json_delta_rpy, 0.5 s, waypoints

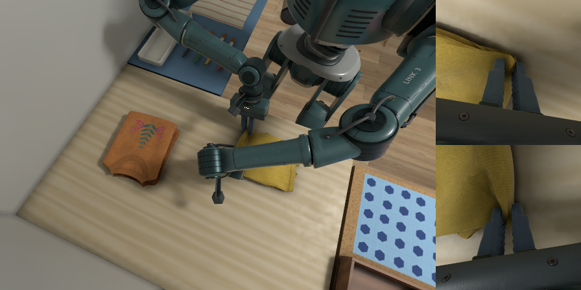R 336 -30 25, 26 26 -93, 26 -95 -19, 10. L 471 7 24, -36 10 -93, 27 -94 -20, 11. Base. Camera 659 84 684, -31 -22 -93, -61 79 1

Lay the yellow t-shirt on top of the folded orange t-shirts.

{"right": {"position": {"x": -0.8, "y": 3.7, "z": 0.4}, "rotation": {"roll": 0.0, "pitch": 0.0, "yaw": -0.1}, "grip": 0.05}, "left": {"position": {"x": -1.5, "y": 3.9, "z": 0.4}, "rotation": {"roll": -0.1, "pitch": 0.0, "yaw": 0.0}, "grip": 0.05}, "base": {"forward": 0.1, "left": 0.1, "turn_left": 0.0}}
